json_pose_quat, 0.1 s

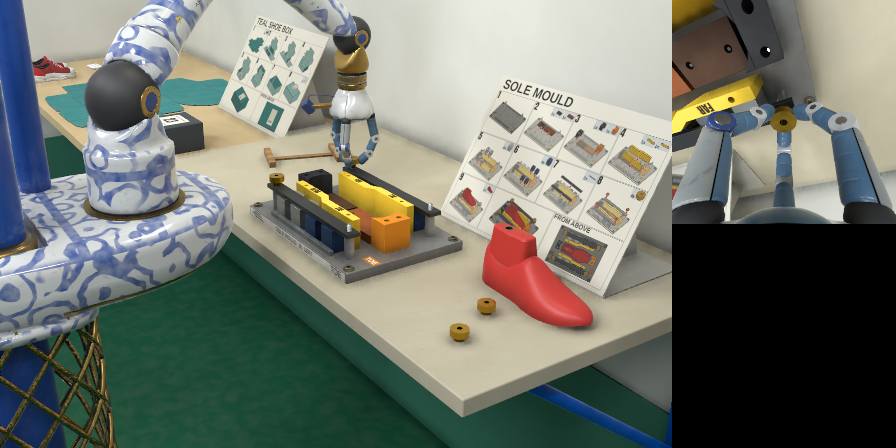R 569 157 913, 0 1 -100, 76 65 0, 23, tips 0 -20 146, 17 10 146, -16 10 146. Base. Camera -317 -1254 1487, 47 79 -40, 85 -52 -1
{"arm": {"position": [0.569, 0.157, 0.913], "rotation": [0.003, -0.417, -0.909, -0.003], "gripper": 0.023, "thumb": [0.000, -0.020, 0.146], "index": [0.017, 0.010, 0.146], "middle": [-0.016, 0.010, 0.146]}, "base": [0.000, 0.000, 0.000]}

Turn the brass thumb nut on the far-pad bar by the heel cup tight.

{"arm": {"position": [0.568, 0.158, 0.913], "rotation": [0.002, -0.634, -0.773, -0.003], "gripper": 0.008, "thumb": [0.000, -0.008, 0.141], "index": [0.001, 0.000, 0.138], "middle": [-0.001, -0.001, 0.137]}}
